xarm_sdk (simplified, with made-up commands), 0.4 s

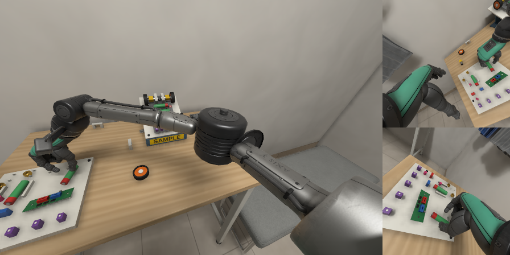R 531 216 910, 2 0 -100, 21 98 0, 16, tips 15 25 124, 15 68 125, 6 44 74, -10 40 66, -21 39 60. L 445 396 1104, 0 0 -100, -100 0 0, 96, tips 15 12 123, 21 -106 124, 4 -106 125, -12 -107 122, -28 -104 102. Base. Head -20 26. Camera 165 -32 1266, 75 -31 -58, -34 -94 6
right.set_servo_cartesian([531.1, 215.8, 909.8, 179.7, 1.0, 168.1])
right.set_gripper_position(141)
right.move_thumb(15.1, 25.0, 124.4)
right.move_index(15.1, 68.0, 125.4)
right.move_middle(6.1, 43.7, 74.3)
right.move_ring(-9.6, 40.4, 66.3)
right.move_little(-20.8, 39.2, 59.7)
left.set_servo_cartesian([445.4, 396.3, 1103.6, 180.0, 0.0, -90.0])
left.set_gripper_position(850)
left.move_thumb(15.1, 12.0, 123.1)
left.move_index(21.1, -105.7, 124.2)
left.move_middle(4.0, -106.2, 125.3)
left.move_ring(-12.5, -106.9, 121.5)
left.move_little(-28.1, -104.4, 102.2)
base.move(0.0, 0.0, 0.0)
head.move(-20.4, 25.9)

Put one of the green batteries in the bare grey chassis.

right.set_servo_cartesian([533.8, 215.0, 896.5, 179.6, 0.0, 167.7])
right.set_gripper_position(139)
right.move_thumb(15.0, 25.3, 124.4)
right.move_index(15.2, 68.4, 125.5)
right.move_middle(6.0, 43.6, 73.6)
right.move_little(-21.4, 39.3, 59.9)
